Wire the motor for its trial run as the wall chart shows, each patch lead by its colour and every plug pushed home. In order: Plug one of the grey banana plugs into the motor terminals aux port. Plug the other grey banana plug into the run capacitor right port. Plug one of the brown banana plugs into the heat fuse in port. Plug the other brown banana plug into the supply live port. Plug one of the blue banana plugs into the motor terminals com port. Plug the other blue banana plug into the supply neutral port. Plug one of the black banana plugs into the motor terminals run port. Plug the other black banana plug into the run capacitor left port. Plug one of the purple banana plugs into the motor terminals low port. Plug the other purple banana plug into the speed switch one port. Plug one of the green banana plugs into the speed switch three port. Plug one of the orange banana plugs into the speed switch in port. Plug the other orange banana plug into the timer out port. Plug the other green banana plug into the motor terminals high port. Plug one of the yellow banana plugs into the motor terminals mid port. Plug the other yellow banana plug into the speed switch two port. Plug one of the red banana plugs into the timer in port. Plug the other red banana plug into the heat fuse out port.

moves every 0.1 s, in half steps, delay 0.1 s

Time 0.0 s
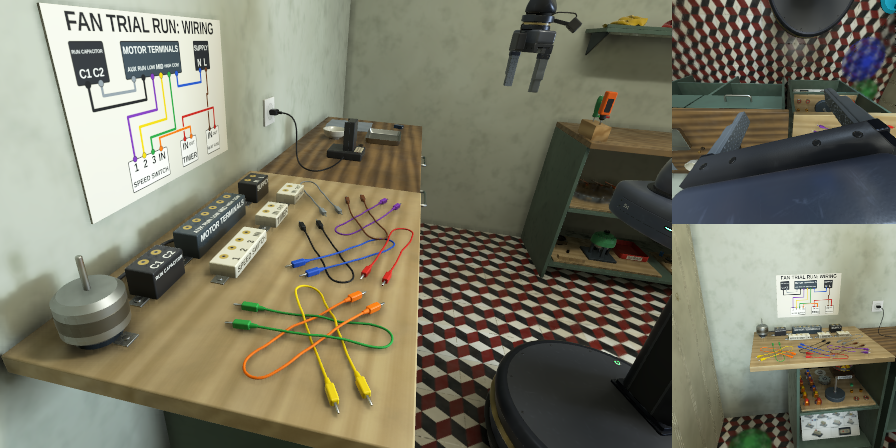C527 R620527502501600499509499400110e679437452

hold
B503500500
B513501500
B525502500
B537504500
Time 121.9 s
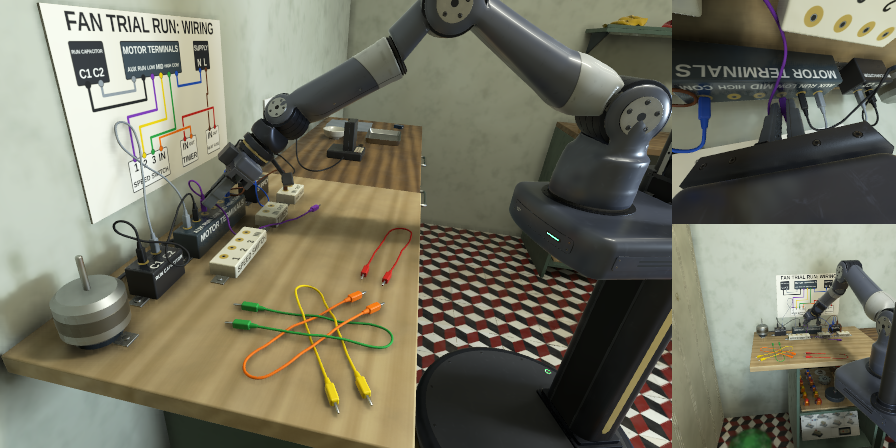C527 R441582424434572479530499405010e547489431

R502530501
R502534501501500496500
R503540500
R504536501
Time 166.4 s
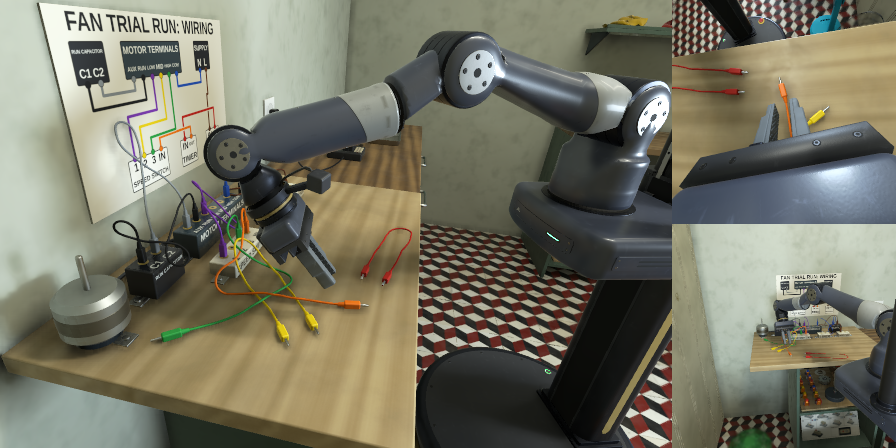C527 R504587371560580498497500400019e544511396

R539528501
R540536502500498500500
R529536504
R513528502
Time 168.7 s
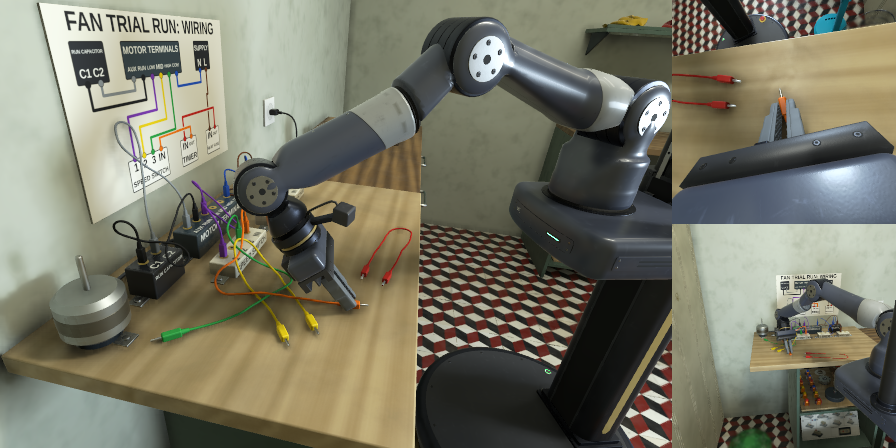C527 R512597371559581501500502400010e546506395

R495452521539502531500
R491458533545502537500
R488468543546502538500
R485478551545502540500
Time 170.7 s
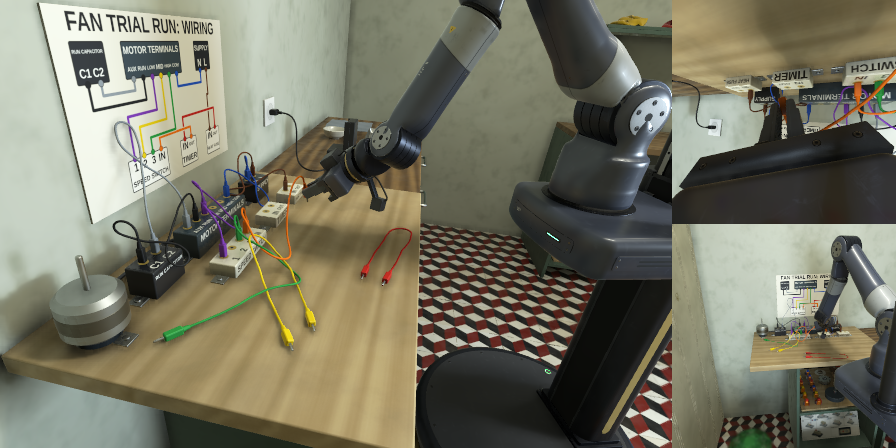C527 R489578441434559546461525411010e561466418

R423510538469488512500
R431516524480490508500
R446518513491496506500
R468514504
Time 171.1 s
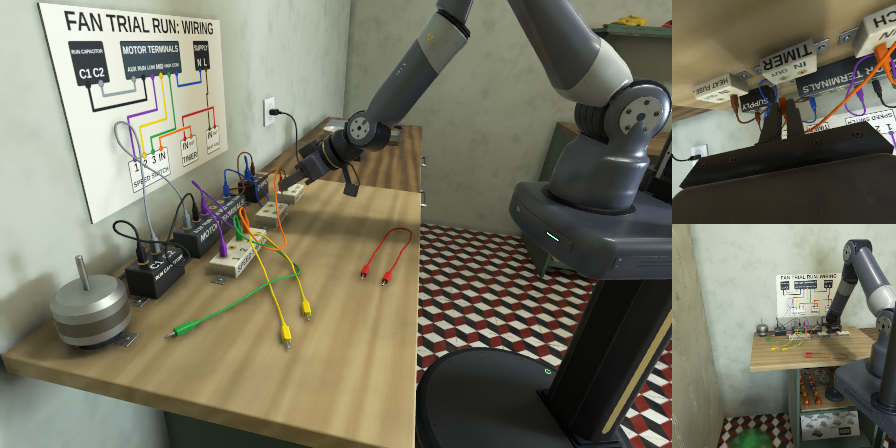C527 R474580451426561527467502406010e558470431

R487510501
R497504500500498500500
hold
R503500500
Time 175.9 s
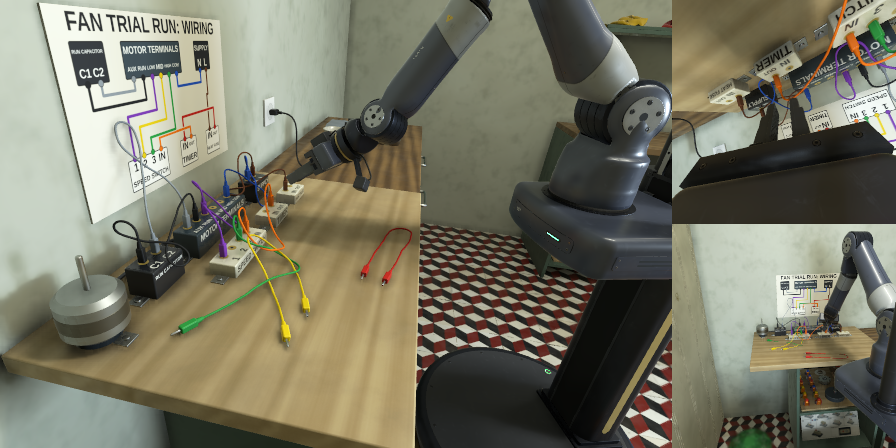C527 R483572442428561532453490412019e564463425

R486488421475532504500
R478498418472532505500
R475500418469534502500
R474498417464536501500
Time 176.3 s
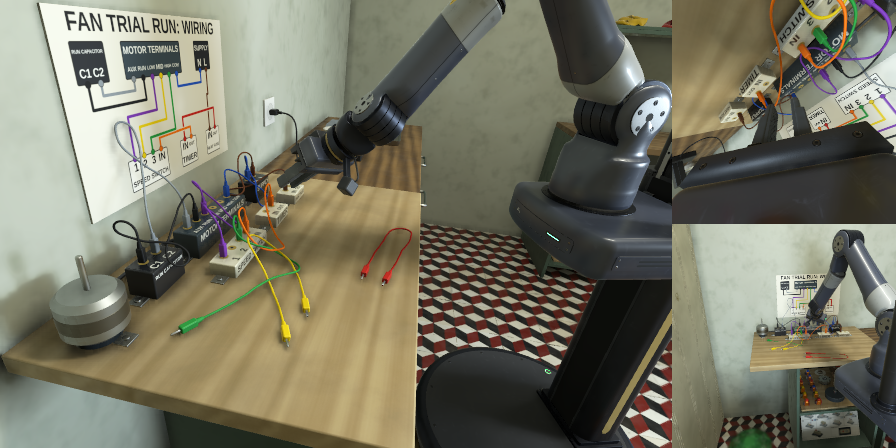C527 R479570425434566537434472430022e566462414

R474500420461534499500
R474500420457532498500
R474500417454532496500
R475500418449532493500
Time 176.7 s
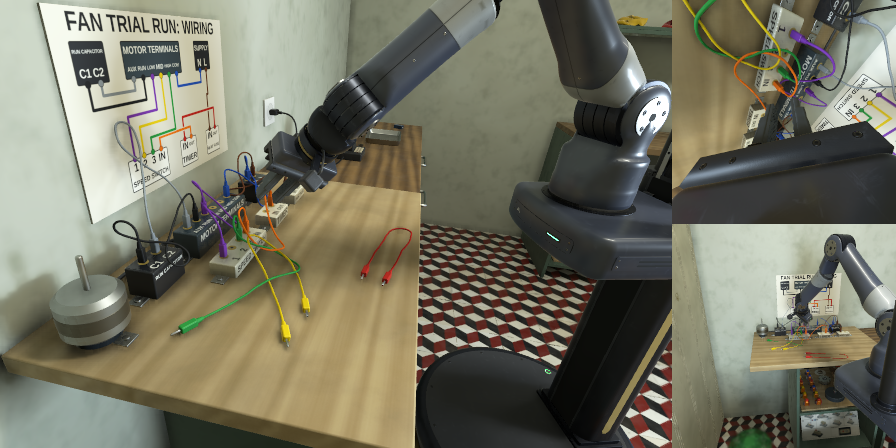C527 R473570407443576531419456460022e564465406

R475500418447530491500
R474500420444528489500
R474498417442524488500
R475498418441522487500
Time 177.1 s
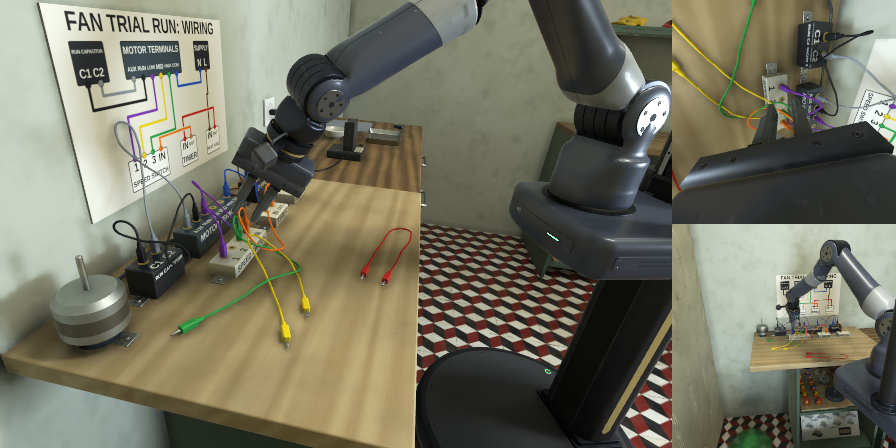C527 R467571388454588509411454498022e561470403

R476500421441520487500
R475512425439518486500
R479524430438516483500
R484544447440518481500
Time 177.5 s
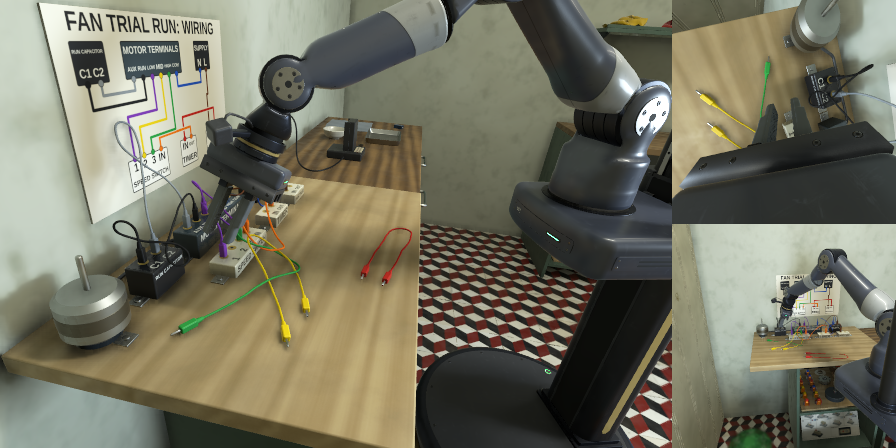C527 R461572370462589475409470528022e555477404

R489558465444518479500
R493556483456516483500
R499544494469512488500
R503528500483508493500
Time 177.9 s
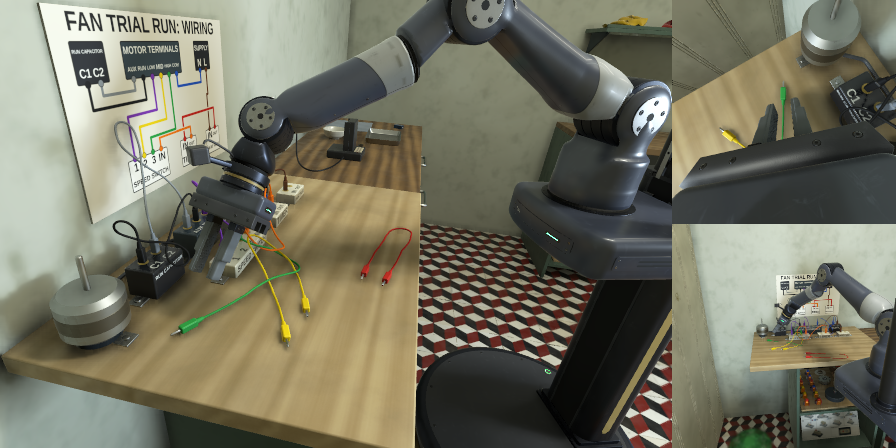C527 R458583363469579448411495546022e547491407

R502516501491504496500
hold
R503502502
hold
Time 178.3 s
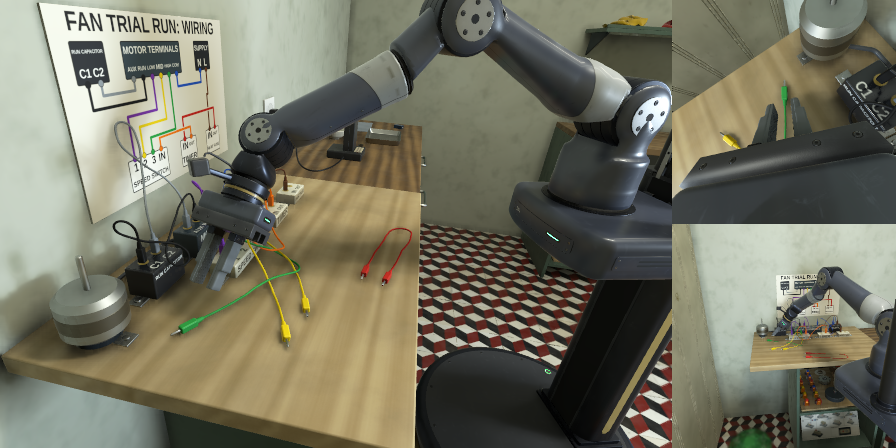C527 R458587362470577444412501548022e546495408

hold
hold
R495510489
R489520477
R486534468498498499500
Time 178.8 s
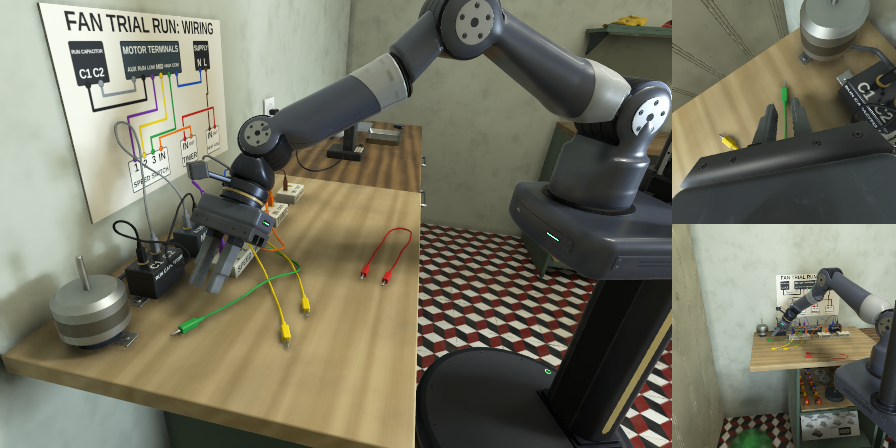C527 R457588361470577444412501548022e545496408

R483540468
R489538477
R497528490
R501516498
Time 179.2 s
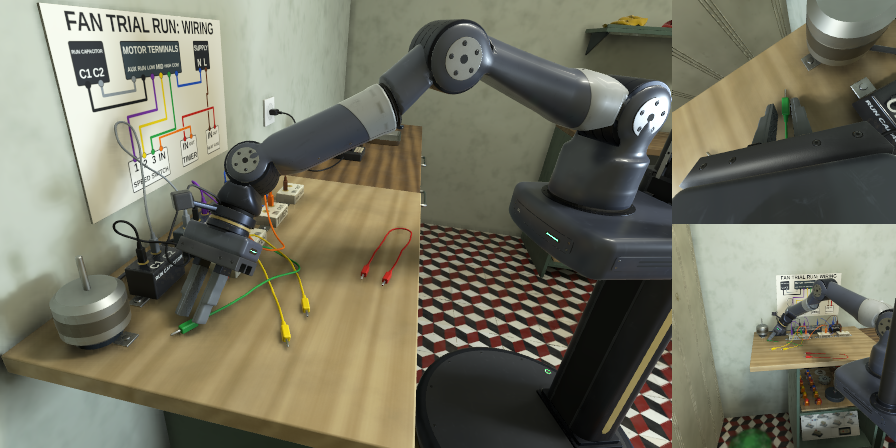C527 R454596355471577443412502548022e543507405

R502510501
hold
hold
R502502501500500500478
hold
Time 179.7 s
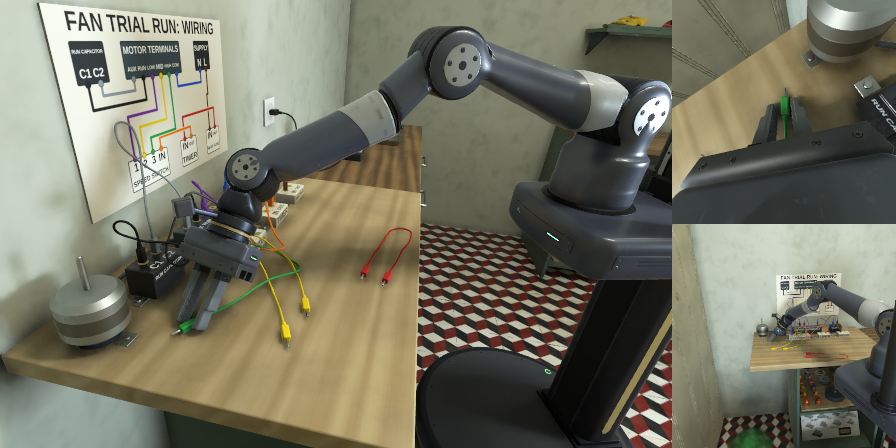C527 R454598355470577443412501548022e542510404

hold
R504502501
hold
hold
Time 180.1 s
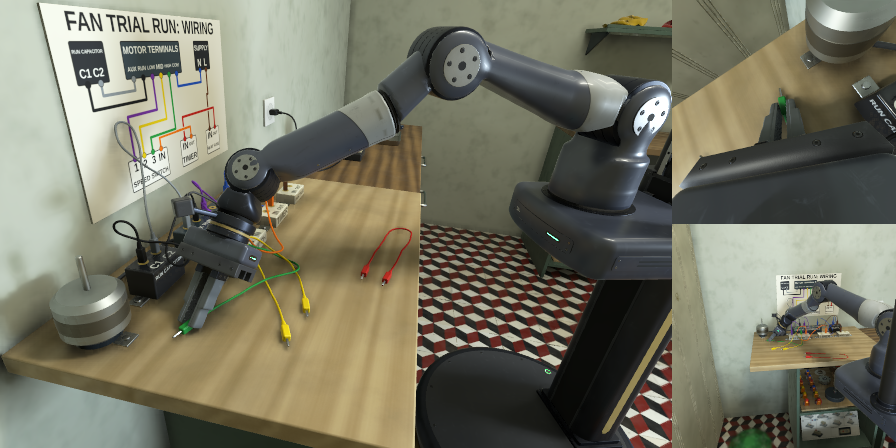C527 R454598355470576443412501548010e542510404

R504474501505496504500
R506442502510490507500
R510406510521480515500
R522398524533472516500
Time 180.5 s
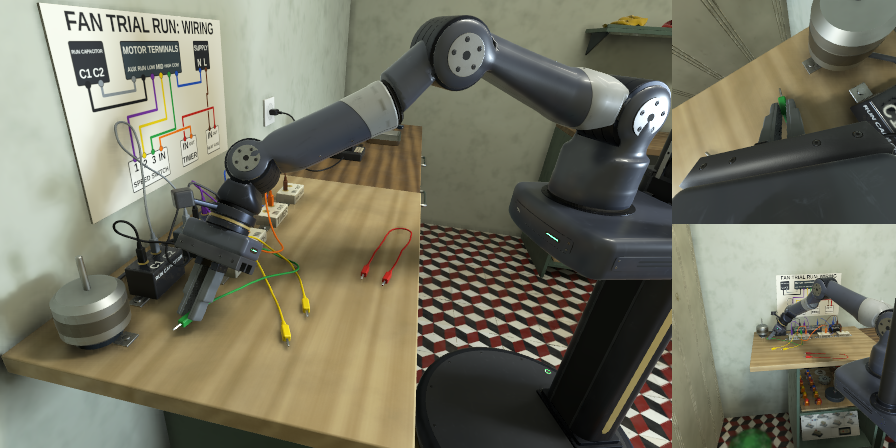C527 R454592355470578445411497545010e544504404

R552414547540470509500
R579446572546470501500
R594470585548470495500
R601482593550470492500
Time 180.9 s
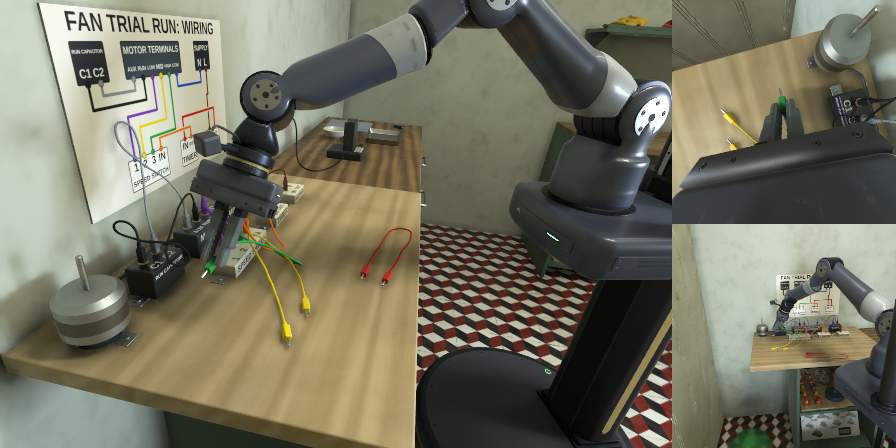C527 R465576364474589462404481521010e552483405

R597490597551470490500
R588488603551468490500
R550486615549472494500
R509482627548478498500
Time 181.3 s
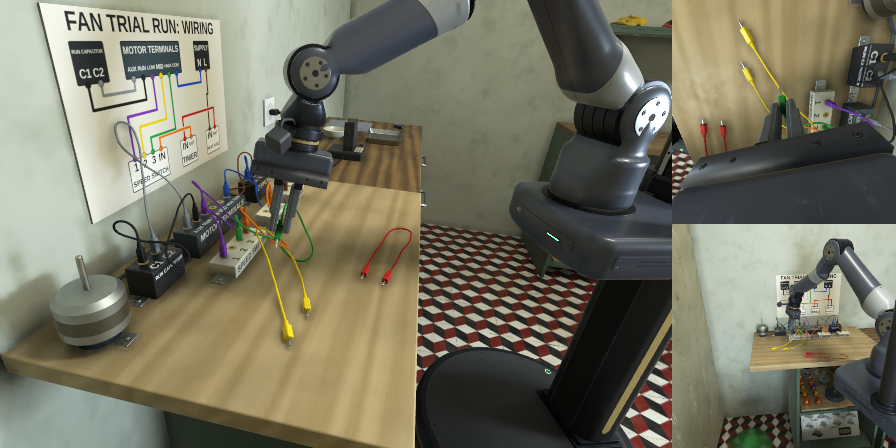C527 R485572385485599492402484491010e562467407

R474482629548482502500
R450482627547482507500
R440484624548482505500
R435486621548484505500
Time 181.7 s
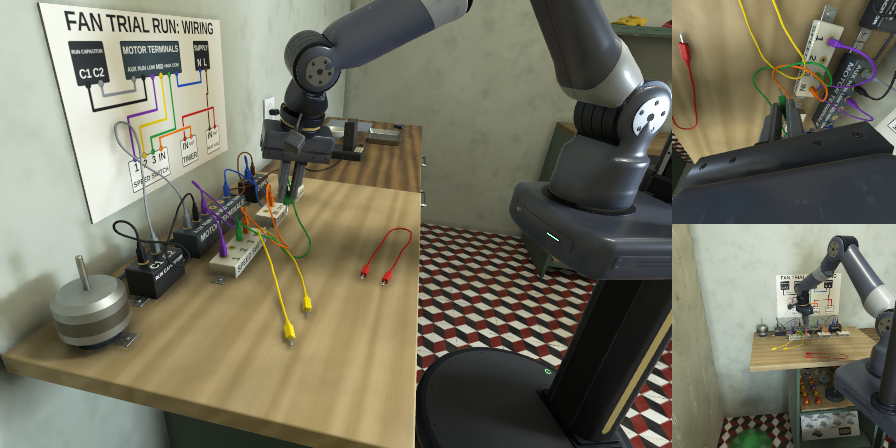C527 R481568411483596524405490472010e561467411

R421496606548484505500
R404508586549484508500
R391522559546482511500
R388532535539484514500
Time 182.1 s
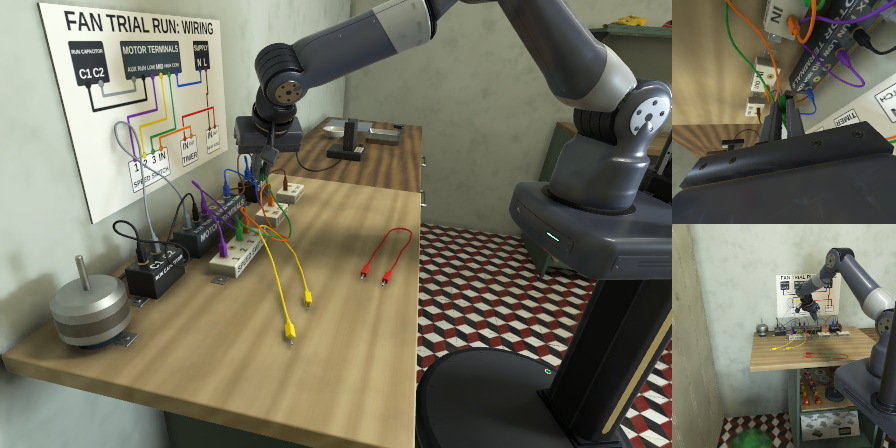C527 R464567434475581553409500458010e552479413

R412538520525490513500
R442538512511496513500
R473528507
R490518503
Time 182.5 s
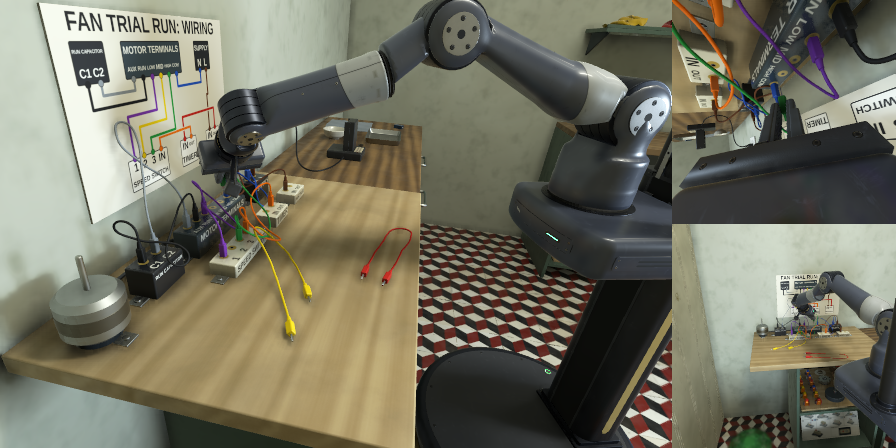C527 R445575439465567565413501452010e543502412

R499508502
hold
R502500501
hold
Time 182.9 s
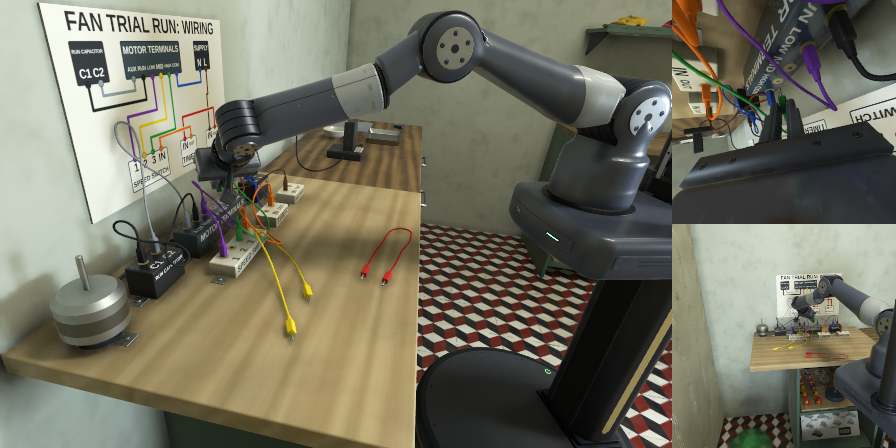C527 R444577440464567565413500451010e542505412

hold
hold
hold
hold
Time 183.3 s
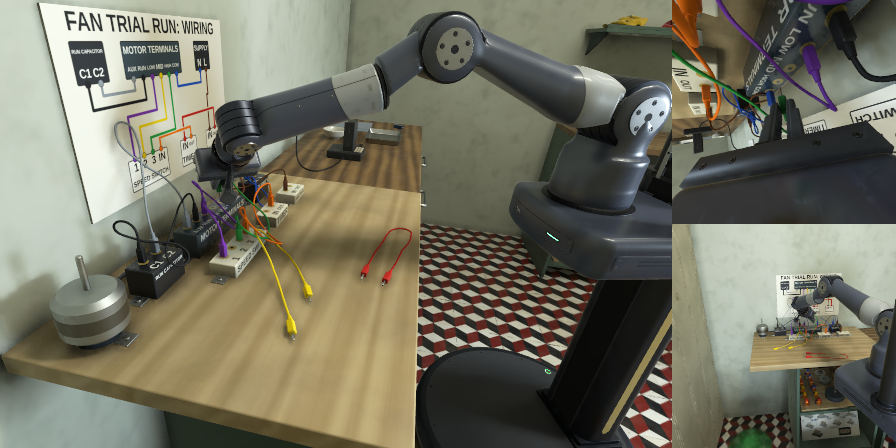C527 R444578440464567565413500451010e542505412

hold
R502504501
R502508501502500501500
R502510501
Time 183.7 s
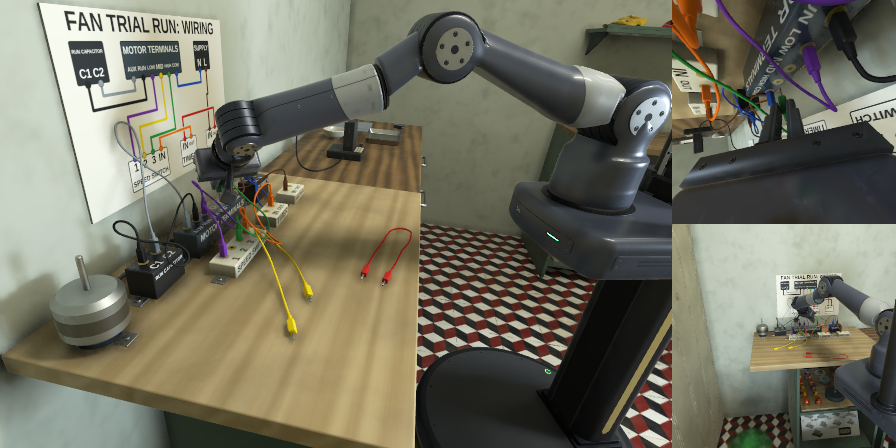C527 R444578440464567565413500451010e542505412

R503510500
R502512501
R502514501
R502510501
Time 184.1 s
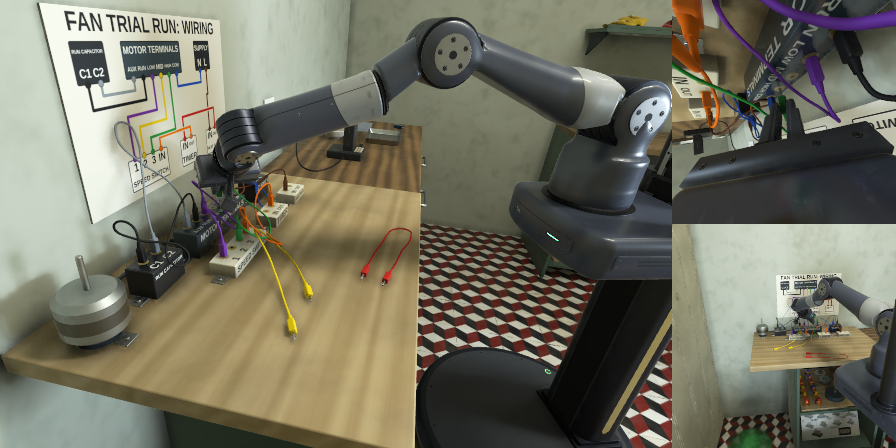C527 R444581440464566566413500451010e542507412

hold
hold
hold
R502512501
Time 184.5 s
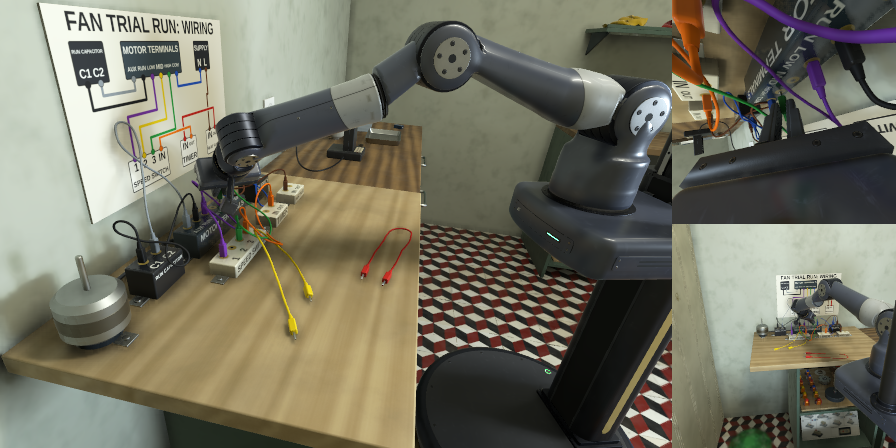C527 R444581440464566566413501452010e541508412

R502522501
R502528501498500499500
R502532501
R502530501
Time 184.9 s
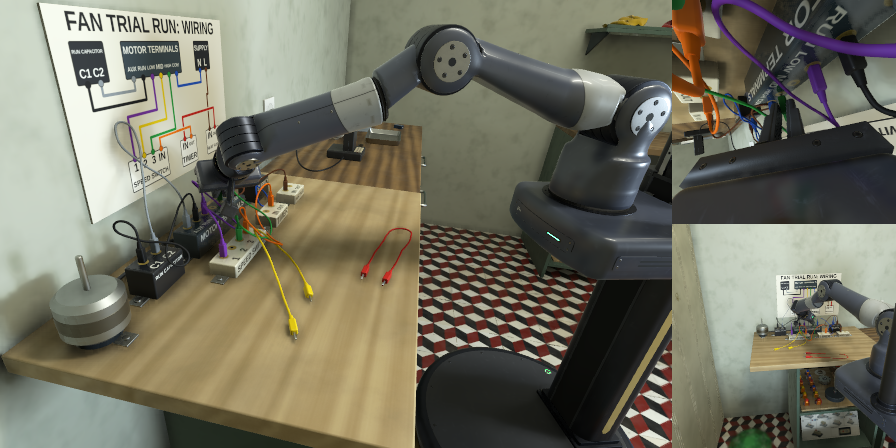C527 R444583439464565567412500452010e541510411

hold
R502518501
R500510503
R500502503
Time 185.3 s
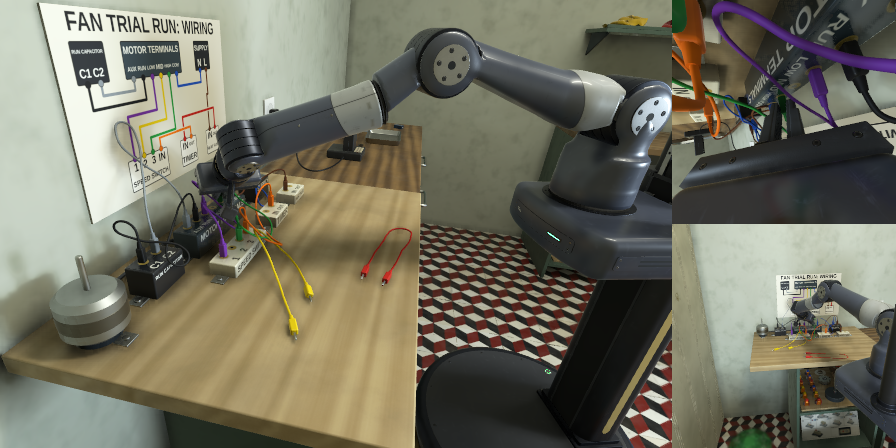C527 R444583439463565567412500452010e541510411

R502496501
R502494501
hold
hold
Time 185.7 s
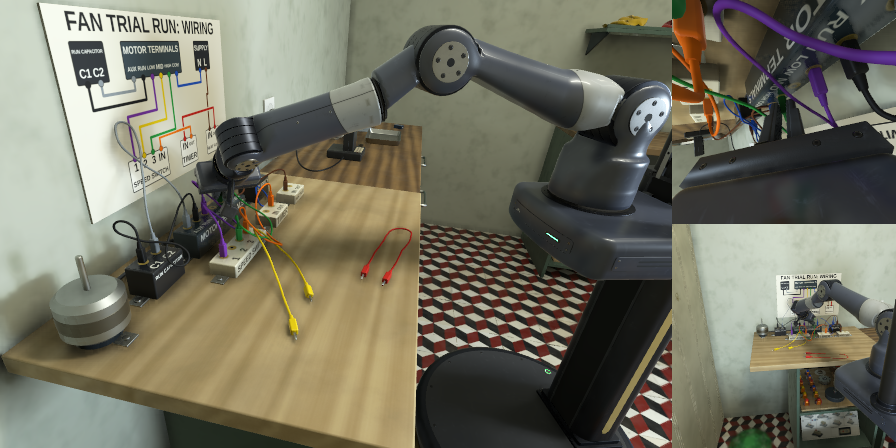C527 R444583439464566566412501452010e541509412

R502494501500500500510
R502494501500500500509
hold
hold
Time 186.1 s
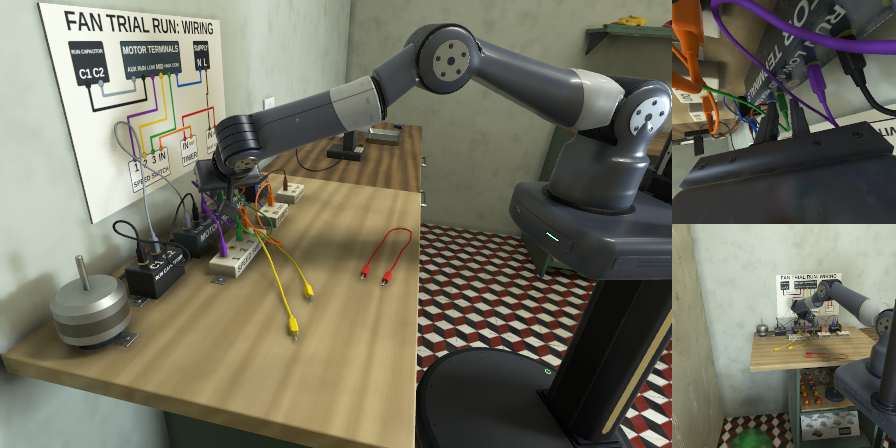C527 R444582439464566566412501452019e541509412

hold
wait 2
R509478487498498499500
R519456470498496496500
R531434451490496497500
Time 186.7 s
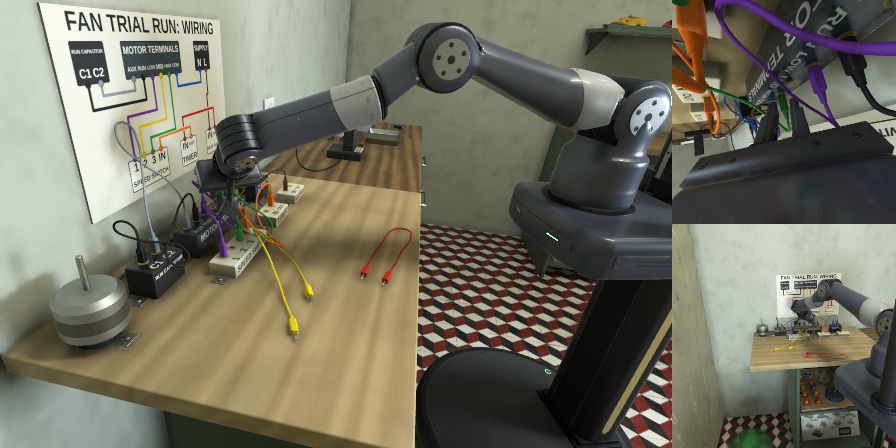C527 R444581439464567565413501451019e542507411

R540428438477498494500
R549436425463502490500
R557458411453506486500
R563486400448506480500
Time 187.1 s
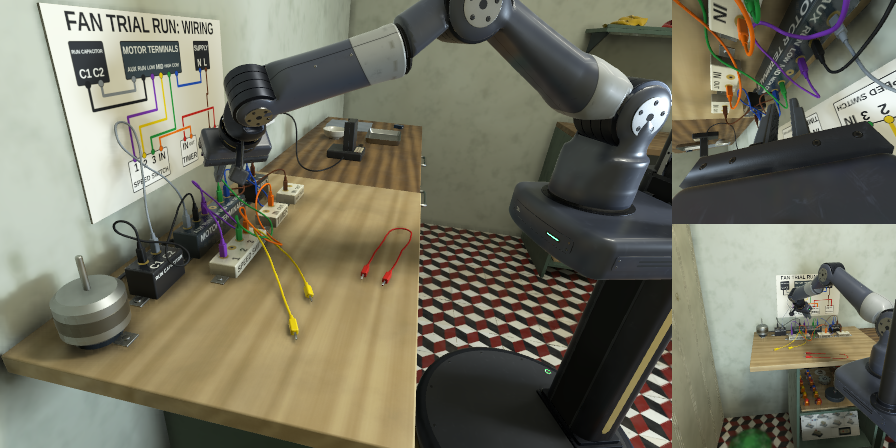C527 R452568425466578553413497450019e548488408

R565508396446504476500
R565520399446502476500
R565522399447502474500
R565520399446504473500
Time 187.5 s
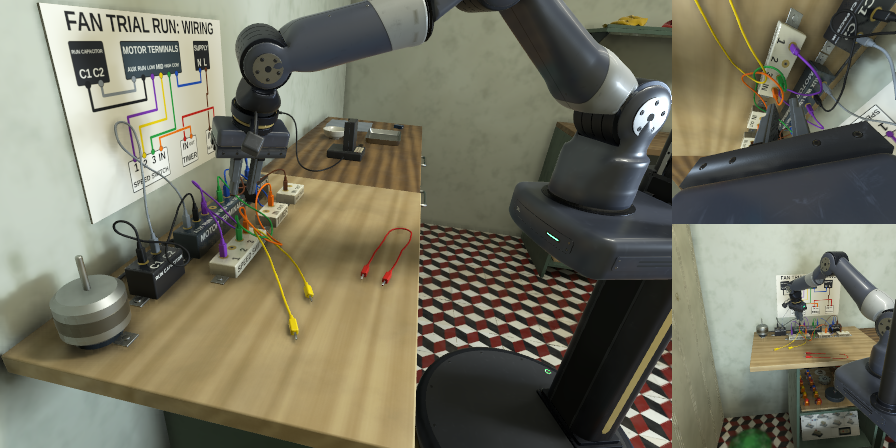C527 R465568403481596520411492455019e553479408

R564520401447504474500
R563520402447504474500
R562526404447504471500
R556542415448506470500
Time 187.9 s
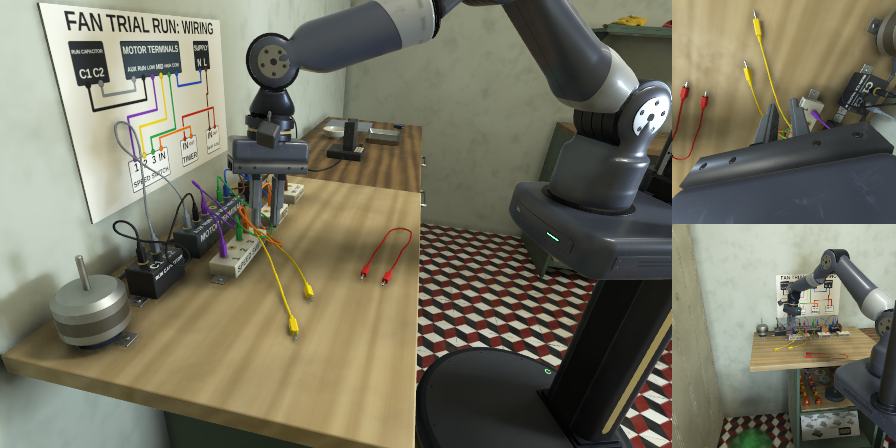C527 R479572381499598483408492461019e554478408

R545558431452510470500
R528558458463512476500
R511550481473510483500
R504530495483506490500
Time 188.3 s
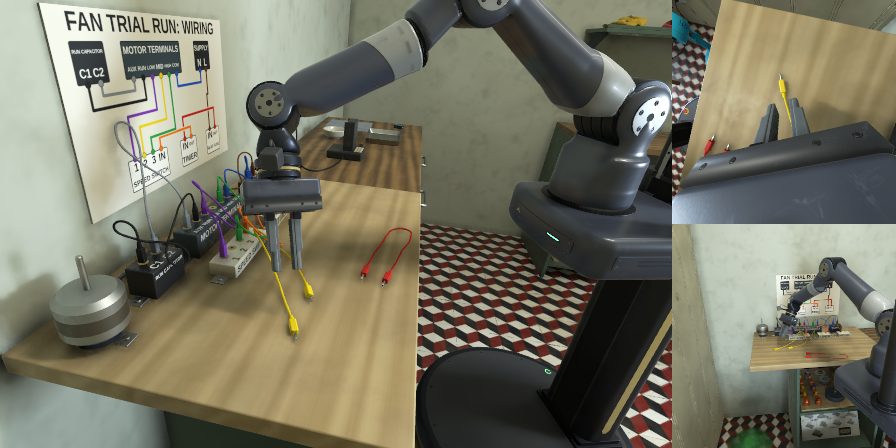C527 R488582366515586451405499469019e549487409

R503516500491504496500
R503504500
hold
R502500501
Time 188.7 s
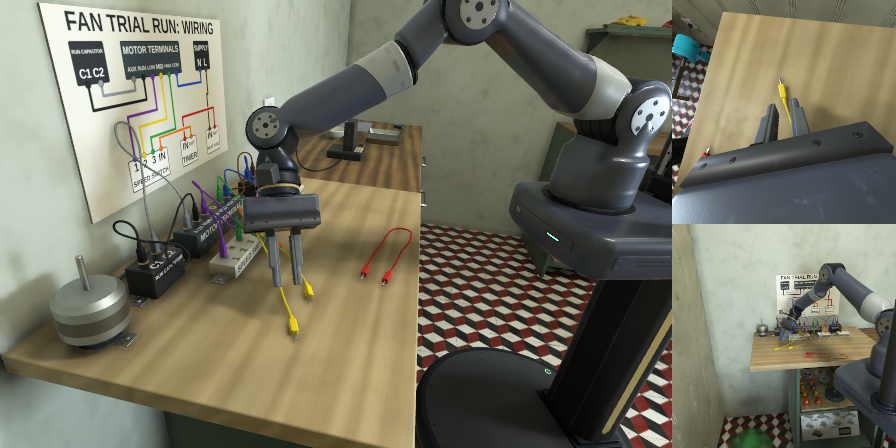C527 R488587365517581443404501472019e547491410

hold
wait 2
R502500501498500499500
R504504495
R509512484496502499500
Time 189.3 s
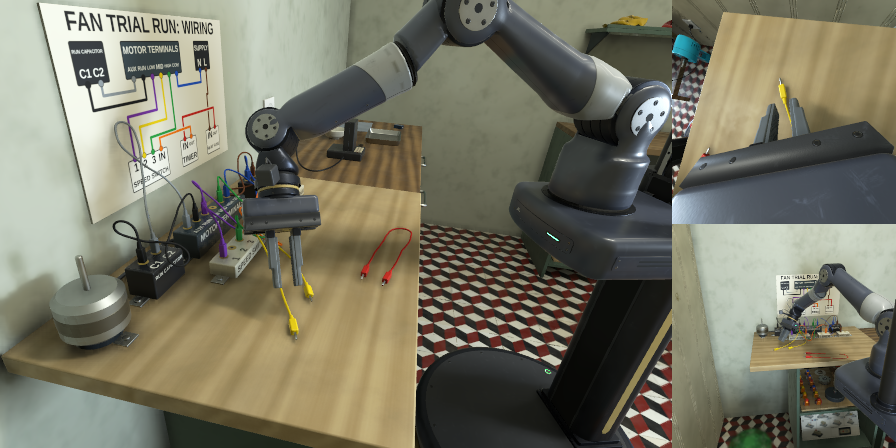C527 R488587365517580443404501472019e547492410

R514524471492502497500
R516536465490502497500
R512538469491502499500
R509532484
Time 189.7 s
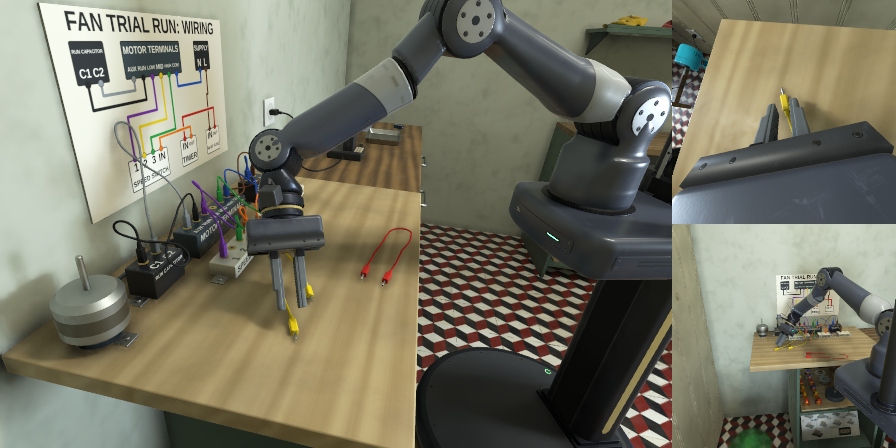C527 R490594358518577438404501473019e545495408

R504524495
R503514500
R502504501
R502502501
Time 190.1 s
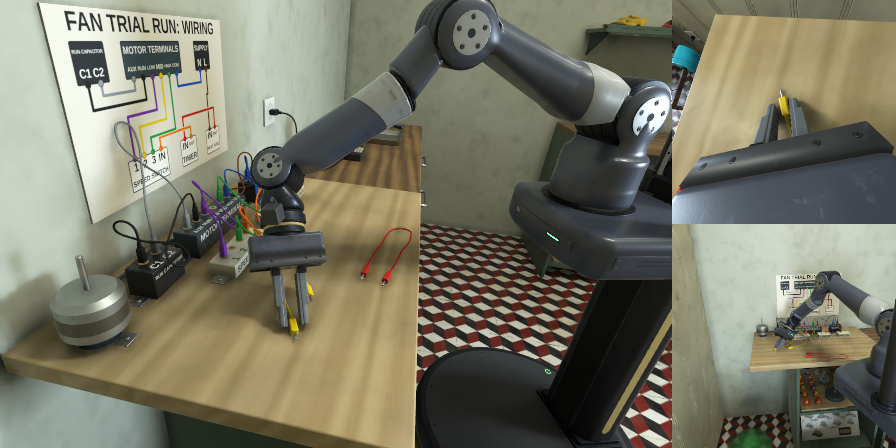C527 R491598357517576437403501474019e544499407

R502502501500500500481
hold
hold
hold
hold
